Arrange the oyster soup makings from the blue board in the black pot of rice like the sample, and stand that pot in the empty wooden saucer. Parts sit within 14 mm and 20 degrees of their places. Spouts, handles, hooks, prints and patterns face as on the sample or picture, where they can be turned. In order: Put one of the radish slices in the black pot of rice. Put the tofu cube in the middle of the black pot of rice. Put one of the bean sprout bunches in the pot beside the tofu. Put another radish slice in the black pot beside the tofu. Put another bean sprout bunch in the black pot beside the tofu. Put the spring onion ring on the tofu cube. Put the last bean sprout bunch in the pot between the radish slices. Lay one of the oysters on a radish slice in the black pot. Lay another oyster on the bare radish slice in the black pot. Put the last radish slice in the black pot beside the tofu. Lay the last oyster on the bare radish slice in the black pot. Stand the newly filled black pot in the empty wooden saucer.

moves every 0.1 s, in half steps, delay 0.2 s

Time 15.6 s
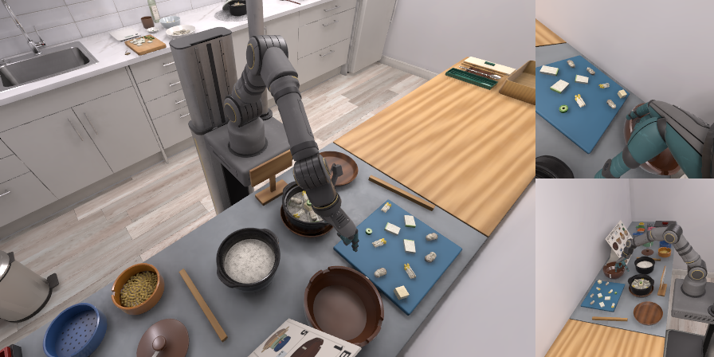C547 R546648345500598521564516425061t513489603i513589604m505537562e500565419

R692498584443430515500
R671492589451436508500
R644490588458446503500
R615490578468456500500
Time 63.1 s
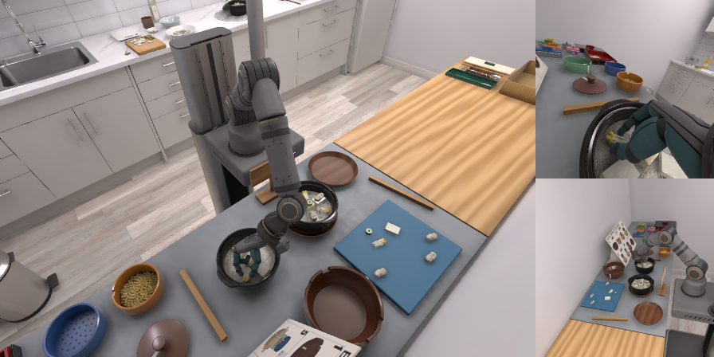C547 R480664329491587451402500518008t512524604i514551606m505537559e494573406

R548422526500492500500m500500502
R576438543500486500500
R598462554500482500500m500500502
R611484561500480500500m500500502
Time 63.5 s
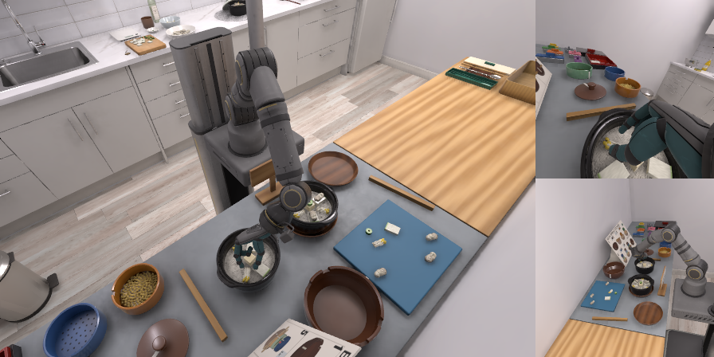C547 R483656330492587451401500517012t512521604i514555606m505537559e493568411

R613492562500478500500
R613496564500478500500
R613498564500478500500
R615500564500478500500
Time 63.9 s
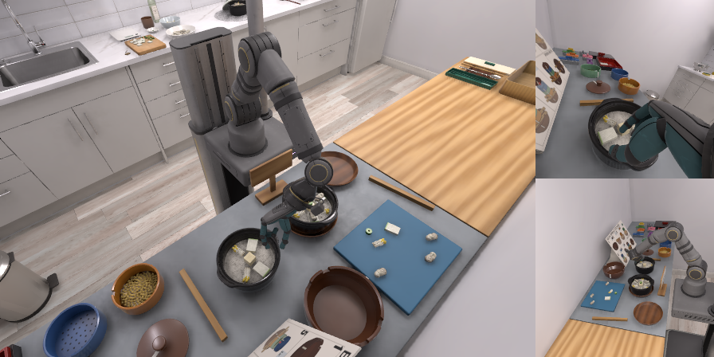C547 R500650339497586450400500506013t512521604i513557606m505536561e496564419

R615498562500480500500
R613498562502480500500
R613498562502478500500
R613500564502478500500
